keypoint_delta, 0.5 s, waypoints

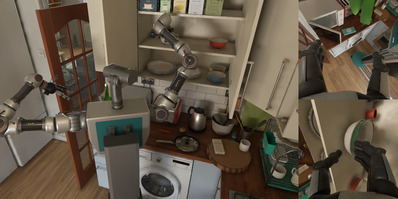R 147 426 1661, 16 67 72, 15 -74 65, 31, tips 0 -25 145, 23 24 147, 0 24 147, -23 24 147. L -577 741 1290, 64 67 38, 55 -6 -83, 126, tips 0 76 145, 23 -74 147, 0 -74 147, -23 -74 147. Base. Camera 2225, 1 51 86, 100 -1 0

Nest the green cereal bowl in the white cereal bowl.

R479507404509474534507437528t500494500i500505500m500505500r500506500 L500500498500499501500499501t500500500 B500500500
